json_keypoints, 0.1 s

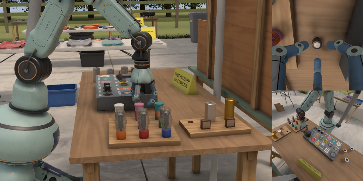R 392 -126 52, -2 1 -100, 48 88 0, 44, tips 0 -30 146, 26 15 147, -26 15 146. Base. Camera 188 -1429 459, 13 96 -26, 99 -14 -2
{"arm": {"points": [393.9, -126.5, 171.9, 376.7, -153.6, 52.0, 407.2, -97.9, 51.9], "thumb": [0.0, -29.9, 146.5], "index": [25.7, 15.1, 146.5], "middle": [-25.7, 14.7, 146.4]}, "base": [0.0, 0.0, 0.000]}

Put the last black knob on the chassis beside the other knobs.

{"arm": {"points": [393.9, -126.5, 166.9, 376.3, -153.7, 47.0, 407.6, -97.8, 46.9], "thumb": [0.0, -30.0, 146.0], "index": [26.1, 15.5, 146.5], "middle": [-26.1, 14.6, 146.3]}, "base": [-0.1, 0.1, 0.000]}
